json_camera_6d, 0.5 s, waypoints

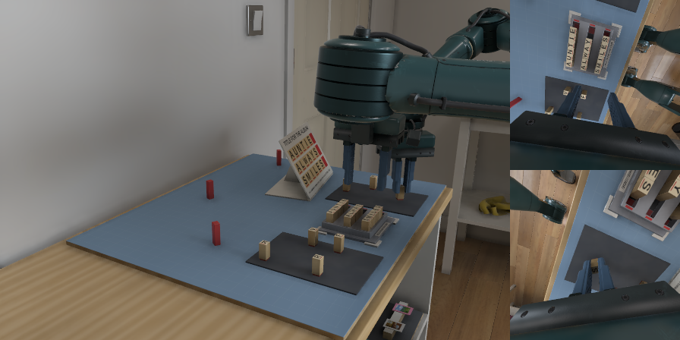R 321 37 1058, 1 95 32, -100 4 -9, 13. L 196 18 860, 0 95 32, 86 16 -48, 50. Base. Camera 1222, -1 -95 -31
{"right": {"position": [0.321, 0.037, 1.058], "rotation": [0.097, 0.313, -0.945, -0.995, 0.042, -0.088], "gripper": 0.013}, "left": {"position": [0.196, 0.018, 0.860], "rotation": [0.511, -0.278, 0.813, 0.859, 0.163, -0.485], "gripper": 0.050}, "base": [0.000, 0.000, 0.000]}

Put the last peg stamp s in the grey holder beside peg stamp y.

{"right": {"position": [0.280, 0.034, 1.025], "rotation": [0.890, 0.130, -0.436, -0.455, 0.284, -0.844], "gripper": 0.000}, "left": {"position": [0.149, 0.007, 0.774], "rotation": [0.512, -0.271, 0.815, 0.859, 0.159, -0.486], "gripper": 0.050}, "base": [0.000, 0.000, 0.000]}
